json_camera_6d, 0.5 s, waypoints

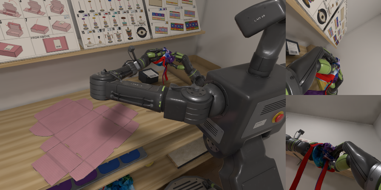R 154 -201 1028, -90 -24 36, 0 -83 -56, 15, tips 15 32 125, 24 62 125, 6 62 125, -10 40 66, -22 39 60. L 113 -236 986, 98 -18 0, 11 57 -81, 0, tips 16 -41 124, 24 -51 125, 6 -49 123, -13 -55 121, -25 -58 109. Base. Camera 1466, 2 -82 -57
{"right": {"position": [0.154, -0.201, 1.028], "rotation": [-0.437, 0.500, -0.748, 0.000, -0.832, -0.555], "gripper": 0.015, "thumb": [0.015, 0.032, 0.125], "index": [0.024, 0.062, 0.125], "middle": [0.006, 0.062, 0.125], "ring": [-0.010, 0.040, 0.066], "little": [-0.022, 0.039, 0.060]}, "left": {"position": [0.113, -0.236, 0.986], "rotation": [-0.147, -0.799, -0.584, 0.110, 0.573, -0.812], "gripper": 0.000, "thumb": [0.016, -0.041, 0.124], "index": [0.024, -0.051, 0.125], "middle": [0.006, -0.049, 0.123], "ring": [-0.013, -0.055, 0.121], "little": [-0.025, -0.058, 0.109]}, "base": [0.000, 0.000, 0.000]}

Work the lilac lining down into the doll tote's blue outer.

{"right": {"position": [0.155, -0.201, 1.028], "rotation": [-0.437, 0.499, -0.748, 0.000, -0.832, -0.555], "gripper": 0.015, "thumb": [0.015, 0.032, 0.124], "index": [0.023, 0.062, 0.125], "middle": [0.006, 0.062, 0.125], "ring": [-0.010, 0.040, 0.066], "little": [-0.021, 0.039, 0.060]}, "left": {"position": [0.113, -0.237, 0.987], "rotation": [-0.147, -0.799, -0.583, 0.109, 0.573, -0.812], "gripper": 0.000, "thumb": [0.021, -0.081, 0.099], "index": [0.017, -0.029, 0.114], "middle": [0.004, -0.032, 0.113], "ring": [-0.013, -0.055, 0.122], "little": [-0.024, -0.058, 0.109]}, "base": [0.000, 0.000, -0.001]}
